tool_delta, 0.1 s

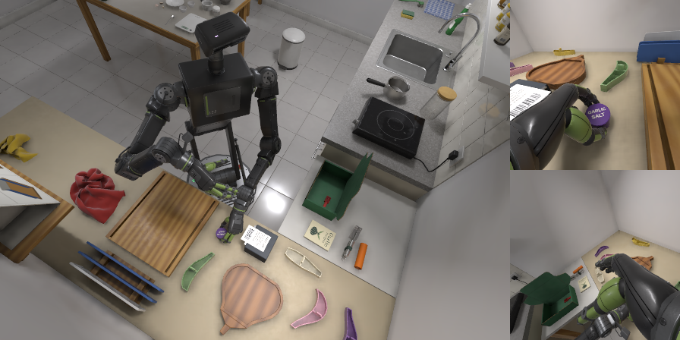R -15 786 430, 81 48 33, 33 9 -94, 96, tips 15 -12 123, 21 106 124, 4 106 125, -13 107 122, -28 104 102. L -42 1219 363, -50 84 -20, -15 14 98, 45, tips 16 -16 124, 24 -77 126, 6 -75 125, -10 -40 60, -21 -40 55. Base. Camera 1240, 8 86 50, 100 -9 0

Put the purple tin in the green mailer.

R500500500500500500500 L499500500500500500485t502462488i497523495m499520494r500499498l500499498 B500500500
